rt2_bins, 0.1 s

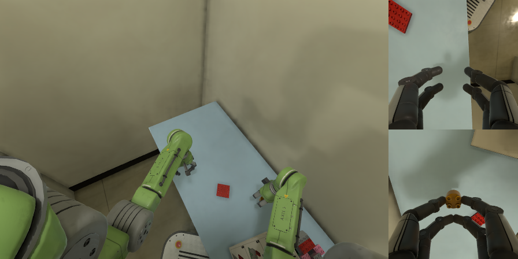R 372 -251 108, 7 7 -100, -69 73 1, 25, tips 19 -19 146, 18 21 146, -18 5 141, -18 -5 141. L 434 125 127, 0 0 -100, -49 87 0, 40, tips 19 28 146, 18 -28 146, -18 -27 146, -18 28 146. Base. Camera 104 12 936, 57 10 -81, 17 -99 0

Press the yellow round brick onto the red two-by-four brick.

0 124 109 128 129 128 124 234 128 128 128 128 128 128 128 128 128 128 128 128 128 128 128 128 128 128 175 128 128 128 128 128 128 128 128 128 128 128 128 128 128 128
